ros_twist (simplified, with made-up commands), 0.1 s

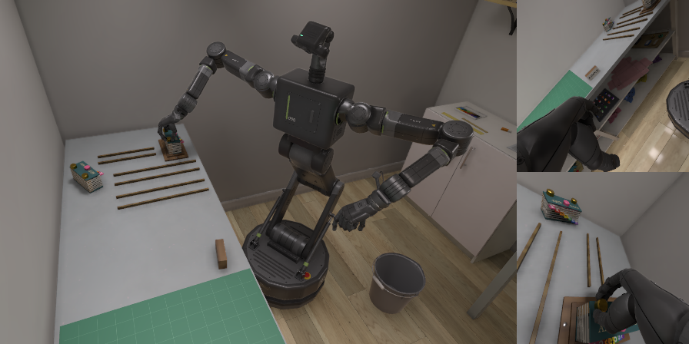R 307 -581 919, 0 0 -100, 51 -86 0, 18, tips 15 29 124, 23 60 125, 7 64 126, -10 43 56, -22 41 51. L 327 377 967, 0 0 -100, -64 77 0, 52, tips 15 -1 124, 15 -93 125, 6 -44 74, -9 -40 66, -21 -39 60. Base. Camera 1196 576 1811, -66 -45 -61, -60 80 6

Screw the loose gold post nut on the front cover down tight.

right_twist: {linear: {x: 0.000, y: 0.000, z: 0.000}, angular: {x: 0.00, y: 0.00, z: 0.00}}
right_gripper: {position: 0.018}
right_thumb: {thumb_x: -0.005, thumb_y: -0.029, thumb_z: 0.005}
right_index: {index_x: 0.002, index_y: 0.010, index_z: -0.001}
right_middle: {middle_x: 0.000, middle_y: 0.026, middle_z: 0.010}
right_ring: {ring_x: 0.000, ring_y: 0.000, ring_z: 0.000}
right_little: {little_x: 0.000, little_y: 0.000, little_z: 0.000}
left_twist: {linear: {x: 0.000, y: 0.000, z: 0.000}, angular: {x: 0.00, y: 0.00, z: 0.00}}
left_gripper: {position: 0.052}
left_thumb: {thumb_x: 0.000, thumb_y: 0.000, thumb_z: 0.000}
left_index: {index_x: 0.000, index_y: 0.000, index_z: 0.000}
left_middle: {middle_x: 0.000, middle_y: 0.000, middle_z: 0.000}
left_ring: {ring_x: 0.000, ring_y: 0.000, ring_z: 0.000}
left_little: {little_x: 0.000, little_y: 0.000, little_z: 0.000}
cmd_vel: {linear: {x: 0.000, y: 0.000}, angular: {z: 0.00}}
